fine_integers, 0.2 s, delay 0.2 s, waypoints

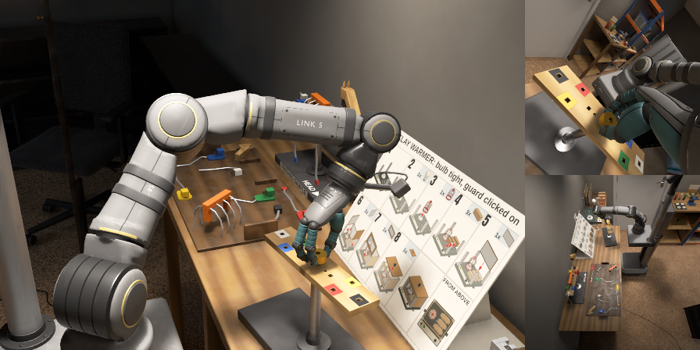R 402 32 209, -5 1 -100, -97 -25 4, 19, tips 11 23 104, 20 54 106, 5 56 105. Base. Camera 39 -729 761, 30 85 -44, 94 -33 0
40161,3173,20883,24662,-19091,-630,1927,1116,2304,10424,2047,5374,10568,497,5608,10526,0,0,0

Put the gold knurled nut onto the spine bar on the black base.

40167,3302,21012,24595,-19235,-583,502,1594,4897,9426,1753,3920,10076,475,4268,10013,3,-71,-1
